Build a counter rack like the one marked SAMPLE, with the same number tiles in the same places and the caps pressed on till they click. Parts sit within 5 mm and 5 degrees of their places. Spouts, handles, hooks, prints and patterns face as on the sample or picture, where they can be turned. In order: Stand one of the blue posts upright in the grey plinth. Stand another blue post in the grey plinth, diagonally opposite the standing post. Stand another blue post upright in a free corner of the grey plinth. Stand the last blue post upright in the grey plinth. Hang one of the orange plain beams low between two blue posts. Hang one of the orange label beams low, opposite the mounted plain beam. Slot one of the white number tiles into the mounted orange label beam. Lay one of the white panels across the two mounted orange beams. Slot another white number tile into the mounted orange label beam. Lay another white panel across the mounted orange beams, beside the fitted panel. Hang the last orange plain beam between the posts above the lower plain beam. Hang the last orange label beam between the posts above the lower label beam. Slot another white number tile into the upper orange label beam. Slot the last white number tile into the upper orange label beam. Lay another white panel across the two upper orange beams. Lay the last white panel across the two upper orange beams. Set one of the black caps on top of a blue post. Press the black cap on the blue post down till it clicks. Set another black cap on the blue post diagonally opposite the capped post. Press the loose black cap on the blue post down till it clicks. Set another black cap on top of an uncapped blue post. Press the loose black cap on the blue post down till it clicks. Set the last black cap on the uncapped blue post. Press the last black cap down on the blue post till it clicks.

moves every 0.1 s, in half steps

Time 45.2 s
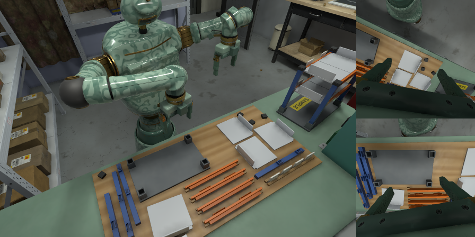C545 R491641379500600500576500565110e421583360 L546625449501600500576500565110e573588514

hold
R496498501500506500500 L502496500500494500500
R494498499500516500500 L506490497500482500500
R488498498500530500500 L509482495500466500500
R483498496500546500500 L515476492500452500500
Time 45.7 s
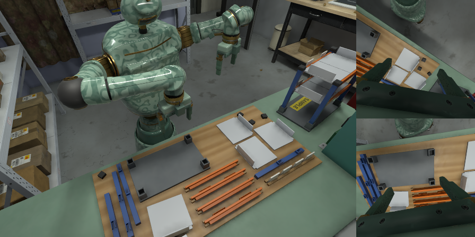C545 R490641379500600500586500552110e420584360 L547623448500600500563500578110e573587514

R479498495500556500500 L519470489500442500500
R477498495500558500500 L521468489500438500500
R477496495500558500500 L521470491500438500500
R477496495500560500500 L521470491500436500500
R477498493500560500500 L521468489500438500500
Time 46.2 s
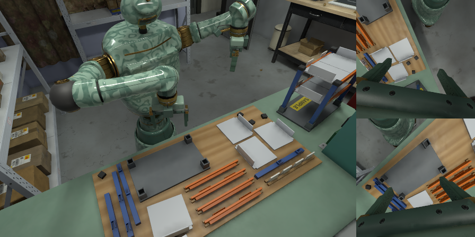C545 R484640377501600499600499500110e414585359 L553615445500600500510500600110e572584512

R477498493500560500500 L521468489502438500500
R477498495500558500500 L521470489502438500500
R477496495500558500500 L521470489500440500500
R477496495500560500500 L517476492500448500500
R479498495500560500500 L513482494500462500500
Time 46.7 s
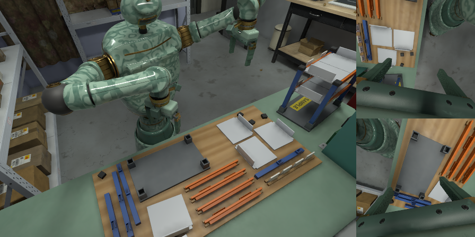C545 R478639375501600499585499447110e408587358 L559608443500600501458499591110e571580509

R477498495500558500500 L508488497500478500500
R477496495500558500500
R479496495500560500500
R479498495500560500500
R477498493500558500500
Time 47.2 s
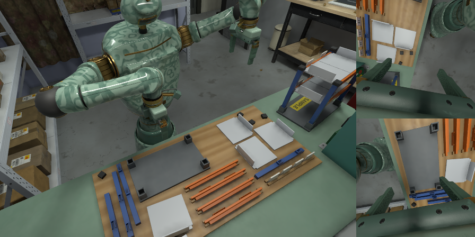C545 R472639374501600499545499411110e402589357 L559607442500600501453499588110e570580508

R477498493500558500500
R477496495500560500500
R477496495500560500500
R477498495500558502500
R479498495500556502500
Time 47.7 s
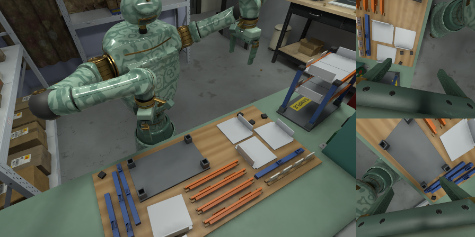C545 R466639372500600499491499400110e396592357 L559607442500600501453499588110e570580508

R483498496500548500500
R488498498500534500500
R492498499500520500500
hold
hold
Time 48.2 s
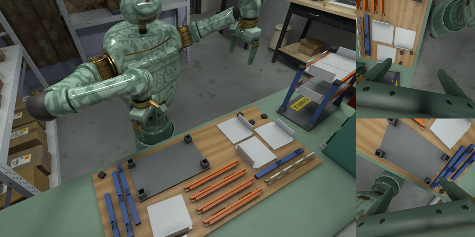C545 R464638371501600499469500405110e393593357 L559607442500600501453499588110e570580508

hold
hold
hold
L498498502
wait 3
B501500498
B505500492
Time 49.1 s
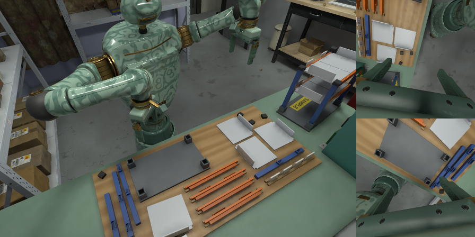C545 R464638371500600499469499405110e393593357 L559606442500600500453499588110e570580508

B511501485
B516501478
B519501472
B522500468
B524500466
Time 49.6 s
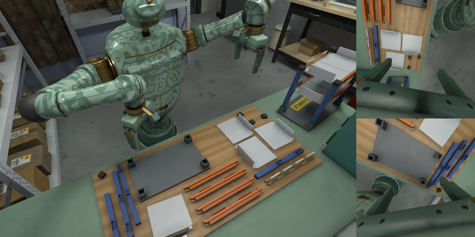C545 R459638362500600499460499408110e388593355 L561606423500600500462499593110e578580490

B523501466
B522501468
B520501471
B517500476
B512500482
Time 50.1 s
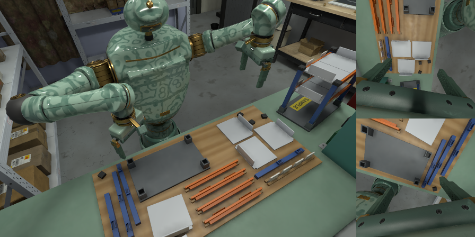C545 R453638352500600499451500413110e381593353 L560607402500600501472499596110e584580466

B507500490
L499498504
hold
hold
hold
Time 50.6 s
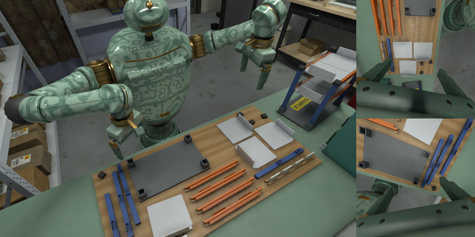C545 R452638352500600499450500414110e380593353 L560606401500600501473499596110e585580463

hold
hold
hold
R511500478498504498460
R526500452498508496460
R542500420495514493460
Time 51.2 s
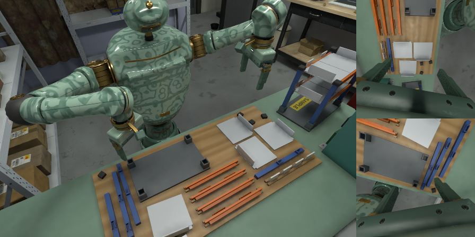C545 R454638347502600498447500415072e382593352 L560606401500600501473499596110e585580463

R557498394493520489460
R563498381492522487462
R559504381491522489500
R535526409489522489500
R504554441487522490500
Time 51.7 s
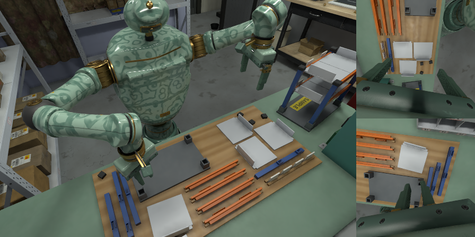C545 R468641319510599491432500426024e395595348 L560606401500600501473499596110e585580463

R470584474486522488500
R447606499489522489500
R437614512489522489500
R438616516489522489500
R438614516489522491500
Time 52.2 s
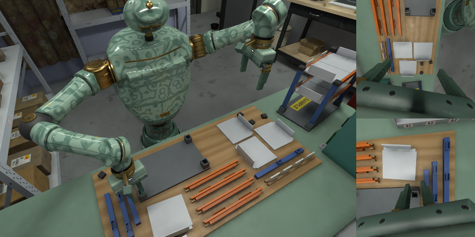C545 R456668317516596478419500442024e378612352 L560606401500600501473499596110e585580463

R440608516489520493500
R451584512491516495500
R465558511494512497500
R482530504
R494510503
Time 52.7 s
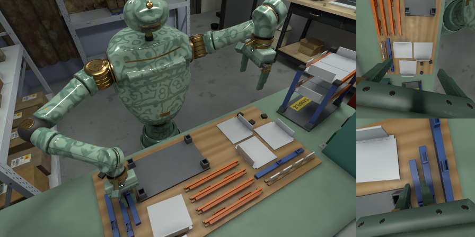C545 R445688320516594470412500453024e368620358 L560606401500600501473499596110e585580463

hold
hold
R500510500
R500524498
R500540500
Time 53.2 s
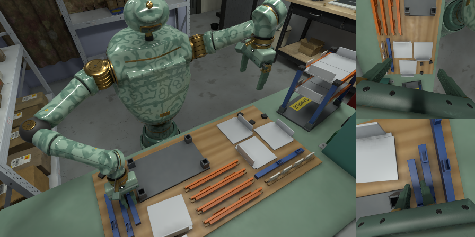C545 R445692319516594470412500453024e369621358 L560606401500600501473499596110e585580463

R500548500
R500542500
R500526500
hold
R500502502
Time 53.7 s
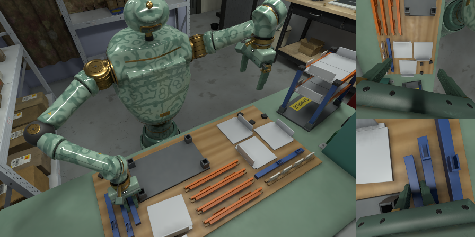C545 R445699319516594470412500453024e370625358 L560606401500600501473499596110e585580463

hold
R500500502500500500476
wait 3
R500498500
hold
hold
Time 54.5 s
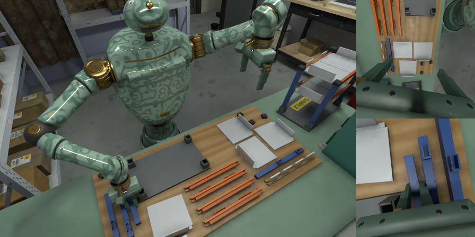C545 R445700319516594470412500453020e370625358 L560606401500600501473499596110e585580463

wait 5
R498496502
hold
hold
hold
R500490500
R500480502500502500500
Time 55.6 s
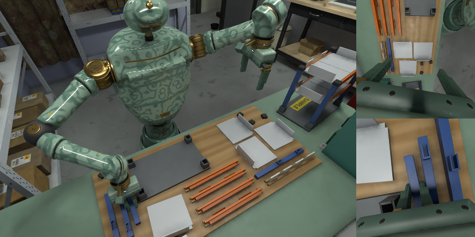C545 R445699319516594469412500453020e370625358 L560606401500600501473499596110e585580463

R498460502504506501500e498476496
R497440504511512505500
R501428508523524509500
R508430517534534514500
R530444530540540513500
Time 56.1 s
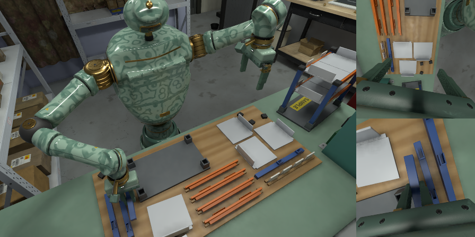C545 R445684321507598482405501468020e374618354 L560606401500600501473499596110e585580463

R552462544542542511500
R569474553543544508500
R576480557543542504500
R578484556544542498500
R580484556544542494500
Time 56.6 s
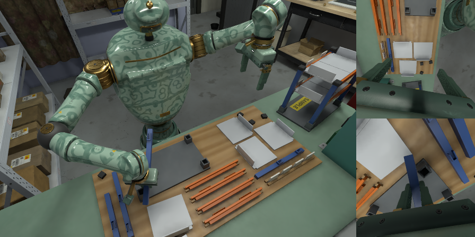C545 R463677335502598520400500508020e393619348 L560606401500600501473499596110e585580463

R582482556543542492500
R584482554541542489500
R583482552540544485500
R585480551540544481500
R585480549537544477500
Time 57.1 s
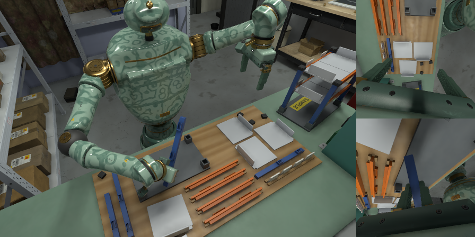C545 R485673349526582551411500546020e404629349 L560606401500600501473499596110e585580463

R587480549535544473500
R589478547532544470500
R589478545532544468500
R586478541530544466500
R584478540526544464500
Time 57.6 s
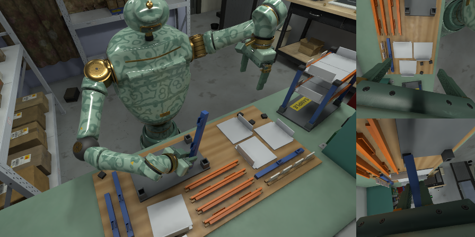C545 R509667361565553554436500577020e405648356 L560606401500600501473499596110e585580463

R571488533518538467500
R551502524513528474500
R530514512506516485500
R510516503501508494500
R500512500
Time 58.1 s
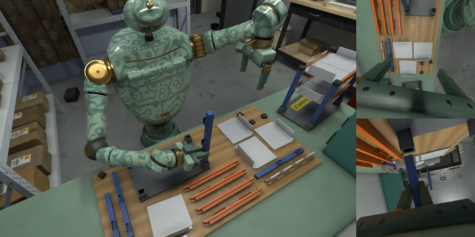C545 R521668366583535543454500589020e407661365 L560606401500600501473499596110e585580463

hold
R500500500500500498500
hold
hold
R499502504
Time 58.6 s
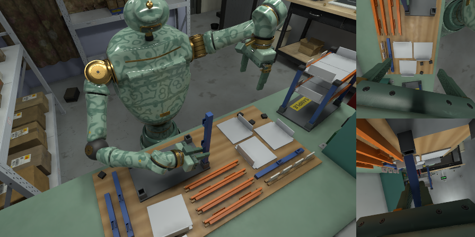C545 R521669366584534543454501589020e407661366 L560606401500600501473499596110e585580463

R499506504
R501516504
R500524502
R498532502
R498540500500500502500
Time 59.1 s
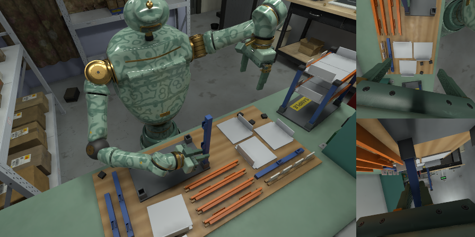C545 R521673367584533543454501589020e407663367 L560606401500600501473499596110e585580463

R498538500
R498530500
R498516500
hold
hold
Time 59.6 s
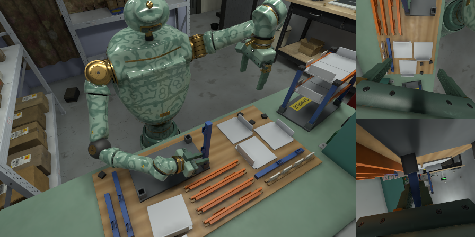C545 R521681367584534543454500589020e407665369 L560606401500600501473499596110e585580463

R498500500500500500517
hold
hold
hold
R498496500
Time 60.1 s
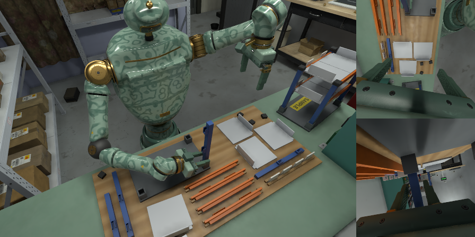C545 R521681367584534543454500589037e407665369 L560606401500600501473499596110e585580463

R489490495
R476484487
R457478477498496502500
R437476468497488504500
R422484458493474511500
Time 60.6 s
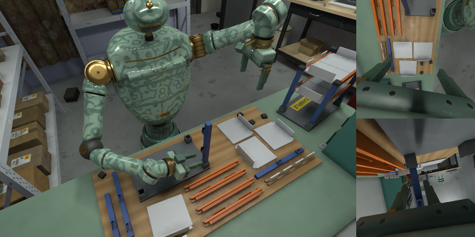C545 R510676361580537547449500586037e401661366 L560606401500600501473499596110e585580463

R413498451488460518500
R406504446484450518500
R404506444482448518500
R404506444482448516500
R406508444480450515500
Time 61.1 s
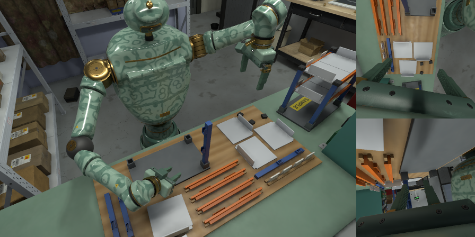C545 R486678347547556568417501556037e401643354 L560606401500600501473499596110e585580463

R408508441479450513500
R412508443477452513500
R414508443477452511500
R414508441477452507500
R411506437474452505500
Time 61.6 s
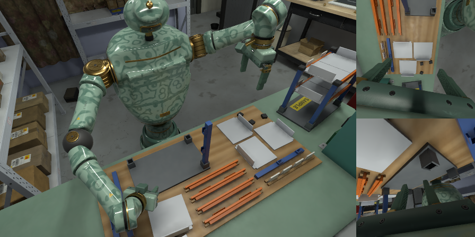C545 R465680333515571569402501521037e408626348 L560606401500600501473499596110e585580463

R407506433474448503500
R404508432474446501500
R404508428472446500500
R404508426471446498500
R410506429475450495500
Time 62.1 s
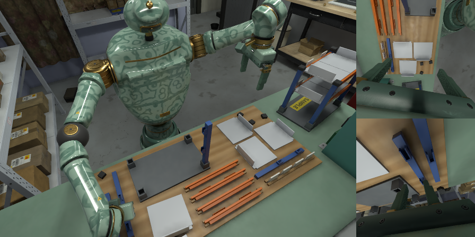C545 R438682312486587547405501470037e409617346 L560606401500600501473499596110e585580463

R433504446481460494500
R453504464485472496500
R477502481
R493500493498496500500
R500500500500498500500
